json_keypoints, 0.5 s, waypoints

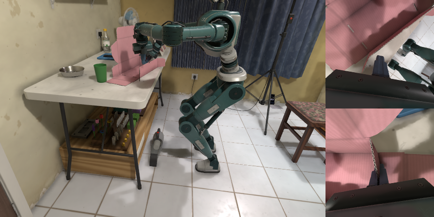R 516 -151 759, 54 0 -84, -2 -100 -1, 2. L 467 150 848, 2 -30 -95, -89 -44 12, 0. Base. Camera 202 1324 1153, 10 -88 -47, -99 -13 4
{"right": {"points": [450.9, -151.1, 860.2, 516.2, -140.1, 759.5, 515.8, -162.4, 759.3]}, "left": {"points": [465.0, 185.8, 962.0, 458.4, 145.6, 848.7, 476.3, 154.3, 846.3]}, "base": [0.0, 0.0, 0.000]}

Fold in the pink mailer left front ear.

{"right": {"points": [452.3, -151.5, 852.6, 514.5, -141.7, 750.0, 514.2, -161.7, 749.8]}, "left": {"points": [488.2, 262.9, 943.5, 497.3, 186.0, 851.3, 508.6, 200.6, 842.5]}, "base": [0.2, 0.1, 0.000]}
